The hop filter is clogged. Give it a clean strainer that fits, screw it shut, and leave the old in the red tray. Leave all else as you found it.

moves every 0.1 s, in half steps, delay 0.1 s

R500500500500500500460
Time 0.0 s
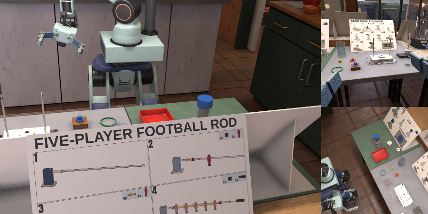C530 R405629574510506401404473489138e404537649

R495498487502500500460
R487494471506500501460
R478488443512500501460
R472482419518500504467
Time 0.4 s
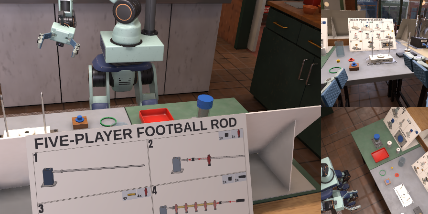C530 R403628569510509401405473488111e406535647

R474478401520500504500
R479476389522502504500
R490476380524502504500
R502476378524502504500
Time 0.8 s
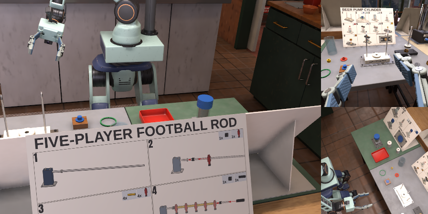C530 R398623547510525404405473483085e417526633

R514476381524502504500e564470462
R528478384526502505500
R541478388525500507500
R553480389525500507500
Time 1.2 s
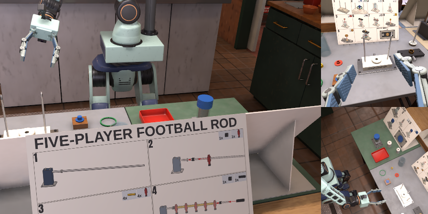C530 R402619521510542410406474477085e430520624

R564482398526502505500
R578482407524502504500
R582484420524500504500
R583486432522500504500
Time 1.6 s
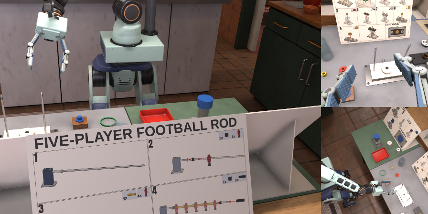C530 R417615499509559419407475472085e440517617

R580486444518500504500
R581488454516500504500
R582490460518500504500
R586492466518500502500
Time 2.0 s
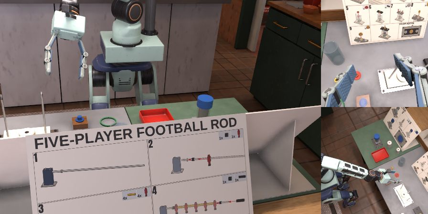C530 R435613488507570429408477468085e448517610

R593494475518500502500
R598496482518500502500
R610498487520498502500
R619502494524498502500e547508473
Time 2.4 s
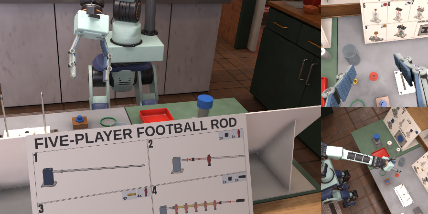C530 R455612483506579440409480464085e460517604

R624502502524498502500e547510475
R626502511524500504500e547512477
R627506521524500504500e547514477
R624508528524498502500
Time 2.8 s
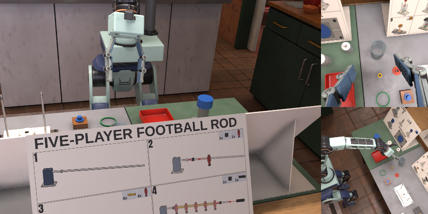C530 R482612484504589455410484460085e471519598

R619510536524498500500
R616512542524498502500
R616514548524498502500e556520481
R613518554524498502500e573524489
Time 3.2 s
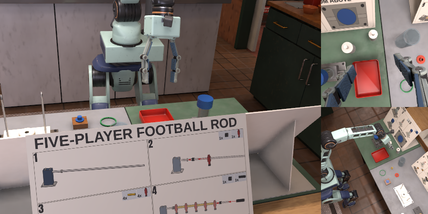C530 R508614492502596472410489457085e481523594

R609520559526498503500e585530494
R604524563528498503500e589534497
R595526560526498501500e581538496
R583528551522498500500e571540495
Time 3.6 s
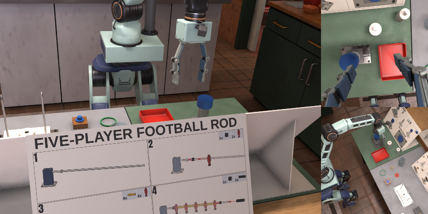C530 R531619506500600491411496455085e498529592

R563528528516498502500e555540489
R546524505506498501500e538532486
R523516494e519518490
R506506497
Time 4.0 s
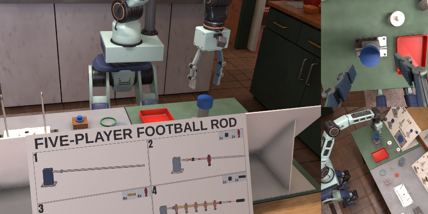C530 R544624510499600500412499453085e511537590

hold
hold
R502508500
R504520502
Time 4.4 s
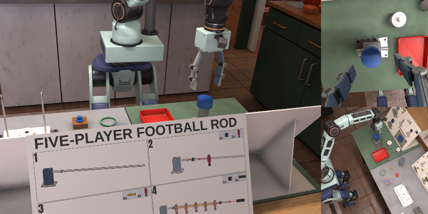C530 R544625510500600500412500453085e511537590

R508536503
R508548505500500500483
R506554505
R504548502e516516498
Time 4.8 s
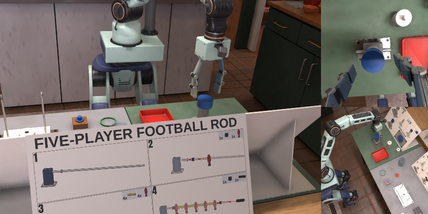C530 R545633511500600500412500453080e513539589

R502536502e518514500
R502522500e514510501
R500508500e508504501
hold
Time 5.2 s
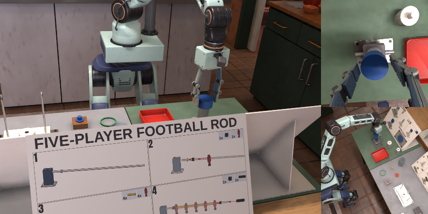C530 R546640511500600500412500453068e516542589

hold
R500500500500500500474
hold
hold
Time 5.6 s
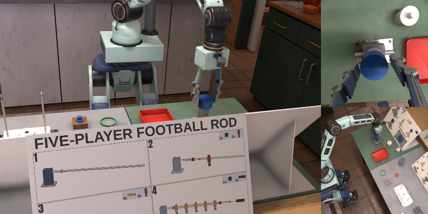C530 R546640511500600500412500453064e517542589

hold
hold
hold
hold
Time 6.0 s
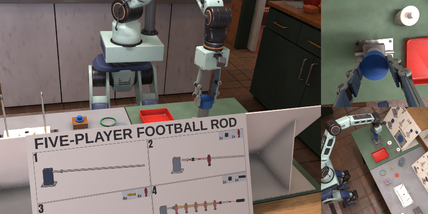C530 R546640511500600500412500453052e517542589

hold
R500500500500468500500
R500500500500436500500
R500500500500410500500
R500500500500394500500
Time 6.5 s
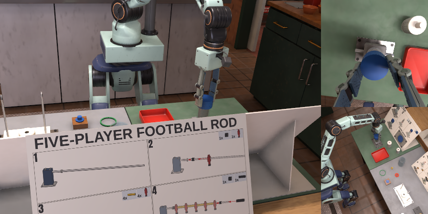C530 R546640511500600500430500428052e515541588

R500500500500388500500
R500500500500388502500
R500500500500390502500
R500500500500390500500
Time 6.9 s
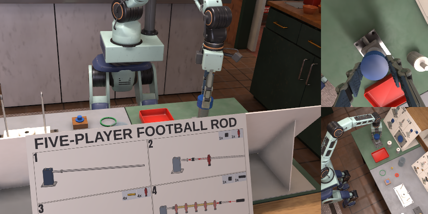C530 R546640511500600500506500400052e510540585

R500500500498388500500
R500500500498390500500
R500500502498390500500
R500500502498388500500
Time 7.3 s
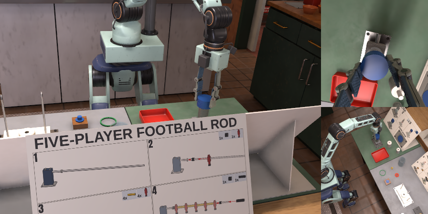C530 R546640511500600500578500437052e505539582

R500500502498388500500
R500500502500388500500
R500500502500388500500
R500500502500390500500
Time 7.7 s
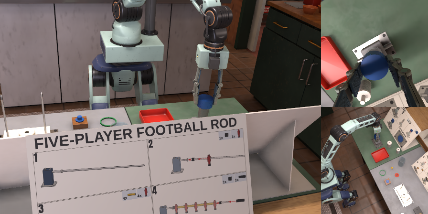C530 R546640511500600500599500516052e500539579

R500500502500390500500
R500500502500388500500
R500500502500390500500
R500500502500390500500
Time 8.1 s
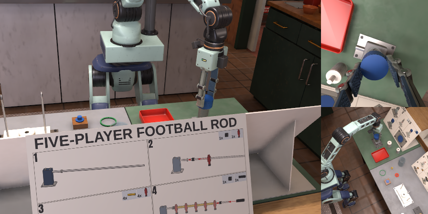C530 R546640511500600500554500584052e495539576

R500500502500388500500
R500500502498388500500
R500498502498390500500
R500498502498390500500
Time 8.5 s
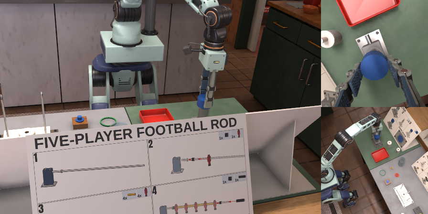C530 R546640511500600500474500596052e491540573

R500498502498388500500
R500498502498388500500
R500498502498390500500
R502498502498390500500
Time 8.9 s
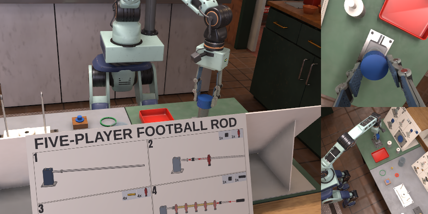C530 R545640511499600500411499545052e486542570

R502498502500388498500
R502498502500392498500
R502498502500410498500
R502498502500434498500
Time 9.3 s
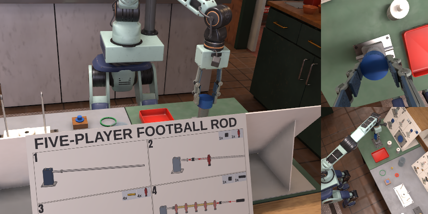C530 R545640511499600500406499466052e482545566

R502498502500460498500
R502498502500478498514
hold
R502498502500498500500
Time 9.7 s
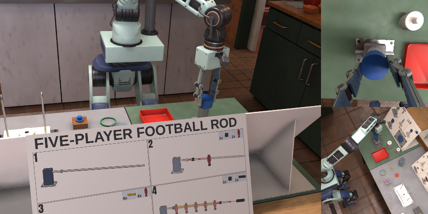C530 R546639511500600500419500442057e480546565

hold
R498502498
hold
hold
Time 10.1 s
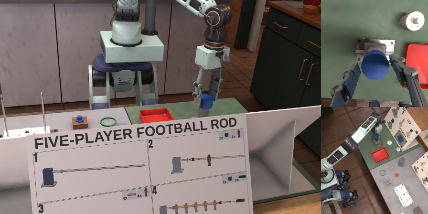C530 R546639511500600500419500441066e480546565

hold
hold
R500500500500530500500
R500500500500564500500
R502500502500588498500
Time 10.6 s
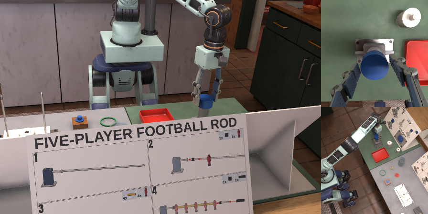C530 R545639511500600500411500455066e480546565

R500500500500602498500
R500500500500610500500
R500500500502612500500
R500500500502612500500
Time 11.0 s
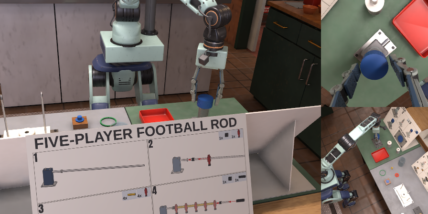C530 R546640511500600500405500530066e484543569

R500498498500610500500
R500500500500612500500
R500500500500612500500
R500500500500610500500
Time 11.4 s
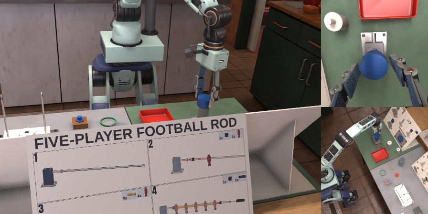C530 R546639511500600500459500591066e489541572

R500500500500612500500
R498500500502610500500
R500500500502610500500
R500500500500612500500
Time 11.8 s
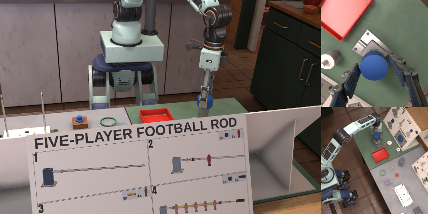C530 R545639511500600500540500592066e494539576

R500500500500612500500
R500500500500610500500
R500500500500610500500
R500500500500610500500e515500510
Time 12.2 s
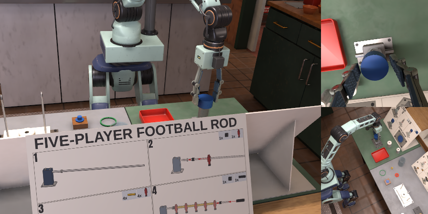C530 R546639511500600500595500531066e499539579

R500500500500610500500
R498502498500610500500
R500502500500610500500
R500500500500610500500
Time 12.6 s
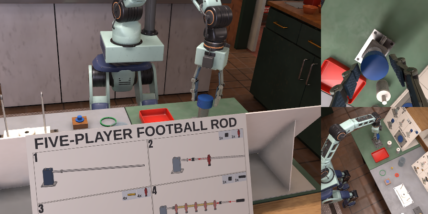C530 R545640511500600500587500451066e503539581

R500500500500612500500
R500500500500612500500
R500500500500610500500
R500500500500610500500
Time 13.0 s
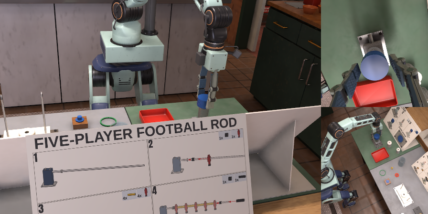C530 R546640511500600500521500402066e508540584

R500500500500610500500
R500500500500610500500
R500500500500608500500
R500500500498596500500
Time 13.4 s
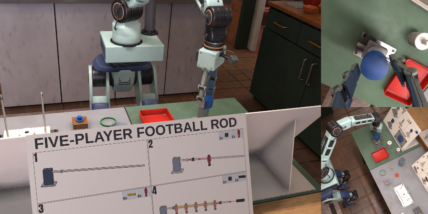C530 R546640511500600501442500418066e513541587

R500500500498576500476
R500500500500542500500
R500500500500516500500
R500500500
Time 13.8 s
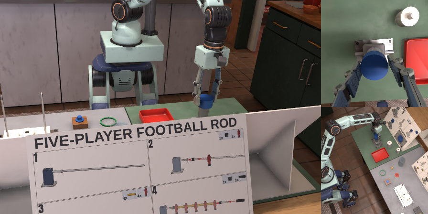C530 R546639511500600500412500453053e516542589

hold
hold
hold
hold
R500500500500468500500
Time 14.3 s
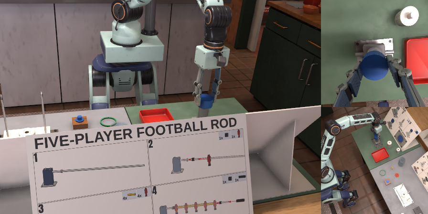C530 R546639511500600500412500453052e516542589

R500500500500434500500
R498500500500412500500
R498500500500398502500
R500500500500390502500
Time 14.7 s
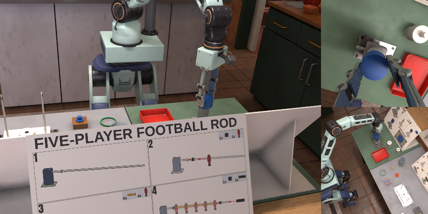C530 R546639511500600500446500416052e514541588

R500500500500388502500
R500500500500390500500
R498500500500388500500
R500500500498388500500
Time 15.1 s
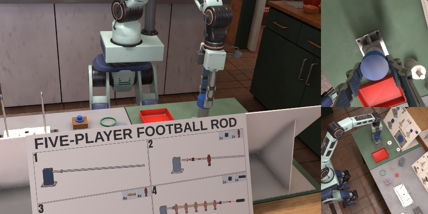C530 R546639511500600500526500403052e509540585

R500500500498388500500
R500500500498388500500
R500500500498388500500
R500500500500390500500
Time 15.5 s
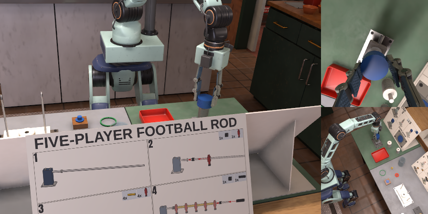C530 R546639511500600500590500455052e504539582

R500500500500390500500
R500500500500388500500
R500500500500390500500
R500500500500390500500
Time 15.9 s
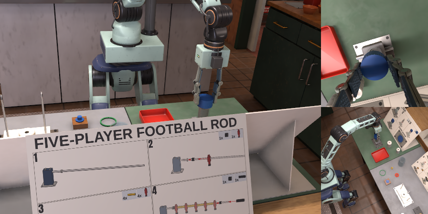C530 R546639511500600500593500536052e499539579

R500500500500388500500
R500500500500388500500
R500500500500388500500
R500500500500388500500
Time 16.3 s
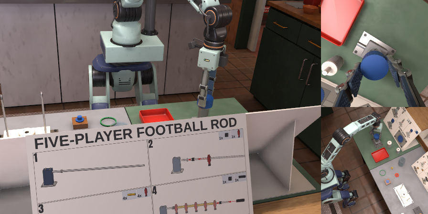C530 R545639511500600500535500594052e494539576

R500500500498390500500
R500500500498390500500
R500500500498390500500
R500500500498388500500
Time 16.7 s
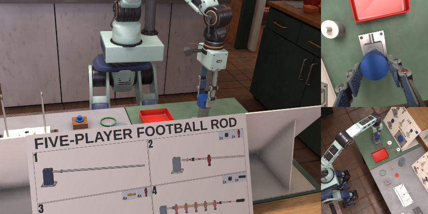C530 R545639511500600501455500589052e489541572

R500500500498388500500
R500500500498390500500
R500500500498390500500
R500500500500388498500
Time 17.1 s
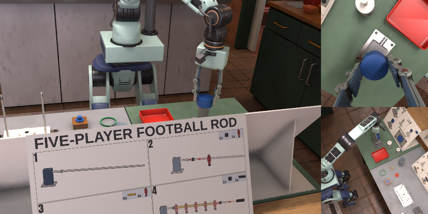C530 R545639511499600500403499526052e485543569

R500498500500392498500
R500498500500410500500
R500498500500432500500
R500500500500458498500
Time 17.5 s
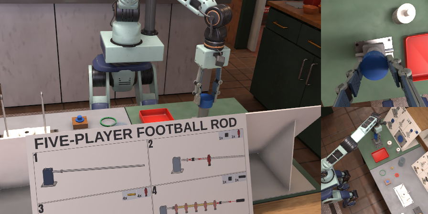C530 R545639511499600500411500454052e481546566

R500500500500480498513
R500500500500492500500
R500500500500496500500
hold
